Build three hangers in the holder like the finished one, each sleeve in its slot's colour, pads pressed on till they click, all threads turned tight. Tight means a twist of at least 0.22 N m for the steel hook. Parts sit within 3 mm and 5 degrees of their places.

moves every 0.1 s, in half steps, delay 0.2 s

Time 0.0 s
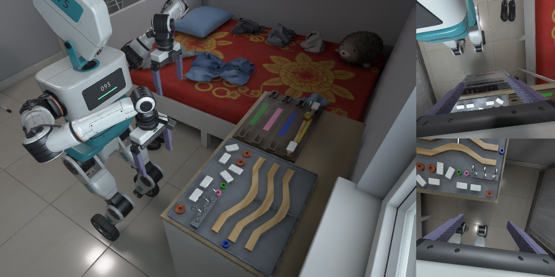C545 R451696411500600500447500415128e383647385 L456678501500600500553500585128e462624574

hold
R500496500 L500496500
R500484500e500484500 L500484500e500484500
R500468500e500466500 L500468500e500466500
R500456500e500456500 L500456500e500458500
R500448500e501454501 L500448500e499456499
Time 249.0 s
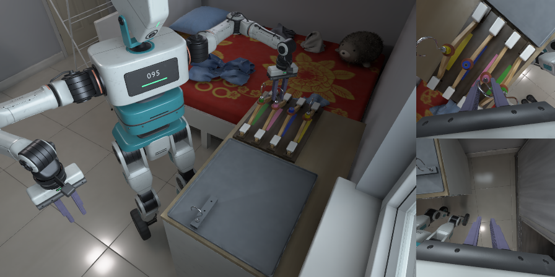C545 R399695357500600500428500431026e334637394 L579717530500600500400500495011e527646584

L500502500500604500500
L500502500500606500500
L500502500500606500500e500500500
L500502500500606500500
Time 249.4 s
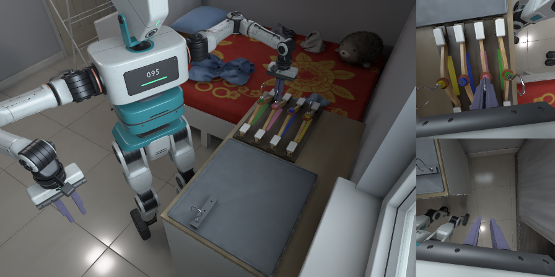C545 R399695357500600500428500431026e334636394 L579718530500600500427500568003e527645584

L500500500500606500500e500500500
L500500500500604500500
L500502500500604500500e499502499
L501502499500606500500
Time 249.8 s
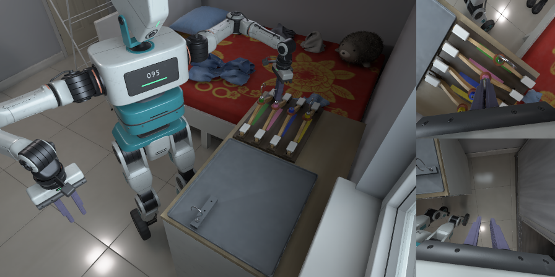C545 R399695357500600500428500431026e334636394 L579718530500600500489500599003e527646584

L501502499500606500500
L500502500500606500500e500502500
L500502500500604500500
L500502500500604500500
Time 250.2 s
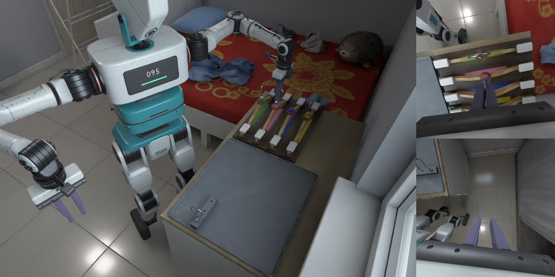C545 R399695357500600500428500431026e334636394 L579718530500600500572500570003e527645584

L499502499500606500500e500498500
L499502499500606500500
L499502499500606500500e499504499
L499502499500606500500
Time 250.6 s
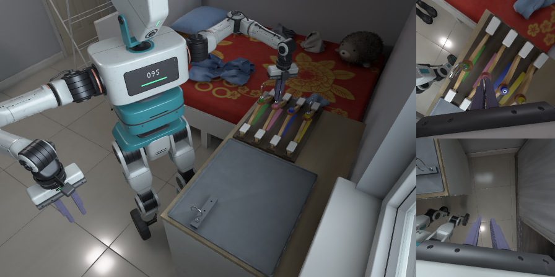C545 R399695357500600500428500431026e334636394 L579718530500600500600500497003e527645584

L499502499500604500500
L499502499500604500500e500498500
L499502499500606500500
L499502499500606500500e500500500
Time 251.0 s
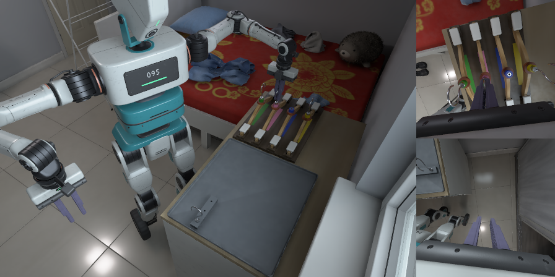C545 R399695357500600500428500431026e334636394 L579718530500600500567500426003e527645584

L499502499500606500500
L499502499500606500500e501500501
L499502499500606500500
L500502500500598500540e500500503
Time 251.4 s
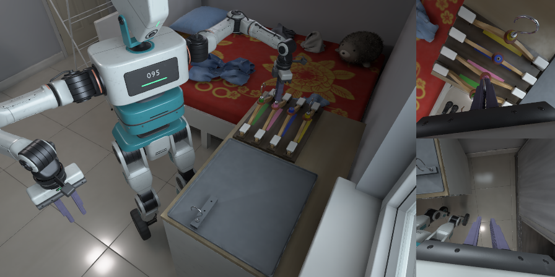C545 R399695357500600500428500431026e334636394 L579718530500600500492500400003e527644584

L500500500500562500540
L500500500500524500540
L500500500500506500540
L500500500500500500540
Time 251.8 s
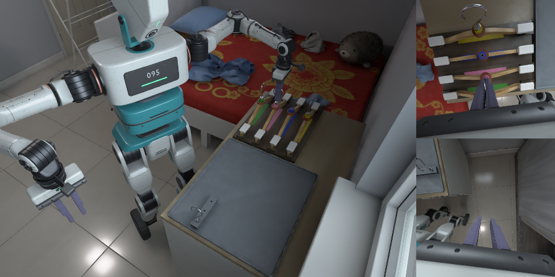C545 R399695357500600500428500431026e334636394 L579718530500600500446500416003e527644584

L500500500500498500537
hold
hold
hold
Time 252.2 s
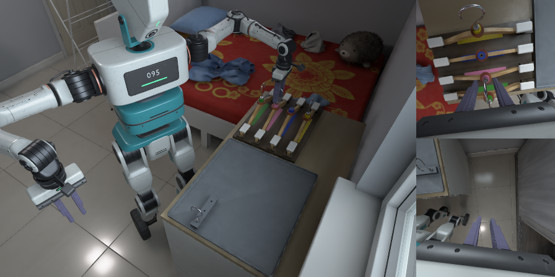C545 R399695357500600500428500431026e334636394 L579718530500600500446500416061e527644584

hold
L500500500500456500500
Re501500499 L500500500500410500500e499506501
L500500500500396500500
L500500500500396500500
